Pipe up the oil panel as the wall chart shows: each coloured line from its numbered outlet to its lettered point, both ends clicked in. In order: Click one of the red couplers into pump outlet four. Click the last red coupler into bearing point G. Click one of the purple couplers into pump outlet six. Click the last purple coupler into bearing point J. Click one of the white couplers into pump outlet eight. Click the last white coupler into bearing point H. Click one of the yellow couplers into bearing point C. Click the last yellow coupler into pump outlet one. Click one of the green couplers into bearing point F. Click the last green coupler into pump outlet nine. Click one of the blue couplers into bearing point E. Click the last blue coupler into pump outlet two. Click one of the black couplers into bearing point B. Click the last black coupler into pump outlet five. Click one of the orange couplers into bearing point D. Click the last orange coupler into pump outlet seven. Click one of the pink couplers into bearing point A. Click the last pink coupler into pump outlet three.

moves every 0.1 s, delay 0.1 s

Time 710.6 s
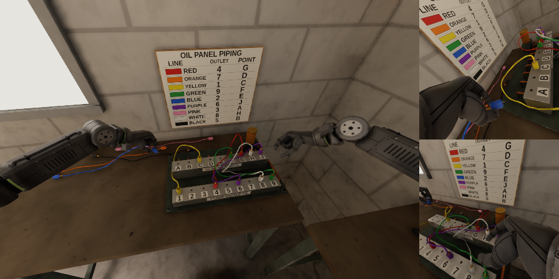C542 R562600344439575476476512596016t512519604i513560605m506537562r492534555l482533550e623565263 L444611360519598507450516415005t514473604i513448605m506463556r491465550l482466545e383572275 E500542

L537475499514517511500
L539476500514516511500
L543477500515515510500
L547479501515515511500
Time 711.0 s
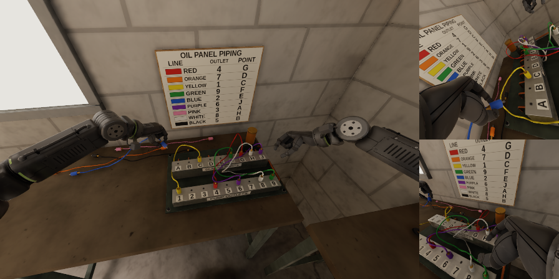C542 R562600344439575476476512596016t512519604i513560605m506537562r492534555l482533550e623565263 L456602360509598520432520429005t514473604i513448605m506463556r492466550l482466545e387571281 E500542

L552482503516514512500
L557485504516512513500
L562489506516510514500e540498537
L566493506516509515500
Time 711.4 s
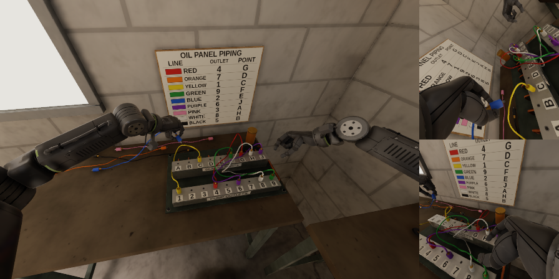C542 R562600344439575476476512596016t512519604i513560605m506537562r492534555l482533550e623565262 L473597362499593536419521445005t514473604i513448605m506463556r492466550l482466545e397572291 E500542

L567498506516508516500
L567505505516507517500t499496499m500500501
L563517502515504517500t499495499i500505499
L557529498514503518500t499494499m499500500
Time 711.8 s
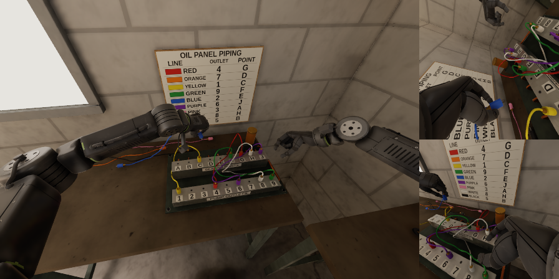C543 R562600344439575476476512596016t512519604i513560605m506537562r492534555l482533550e623565262 L495597365486584553412514455005t514473604i513448605m506463556r492466550l482466545e415572303 E500542

L544539490513503515500t500493498i501507498m500500499r500499499l500500499
L531543485512504512500i501508498m500500498r500499498e529521504
L517540482510505508500t500493498m500500498l500499498
L509532483508505505500t500495499i501505499
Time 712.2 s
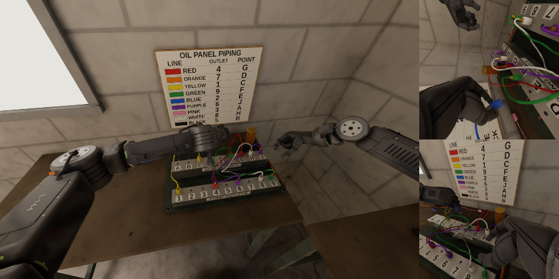C543 R562600344439575476476512596016t512519604i513560605m506537562r492534555l482533550e623565262 L508607364475573564409505459004t513472604i513448605m506463556r492465549l482466545e426577306 E500542

L504524486505504503500t500497499i500503499l501500500
L502517490504503502500t500496499i501504499m500500501r500500501l501501501
L500510494m500500502r500500502l500501502
hold
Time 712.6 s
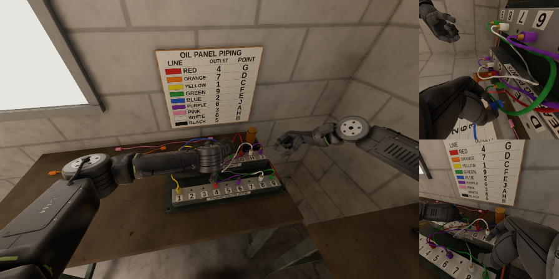C543 R562600344439575476476511596016t512519604i513560605m506537562r492534555l482533550e623565262 L511616359475566571407503465005t513473604i513448605m505463555r492465549l482466544e427583304 E500542

L499501498
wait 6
L498500499
hold
hold
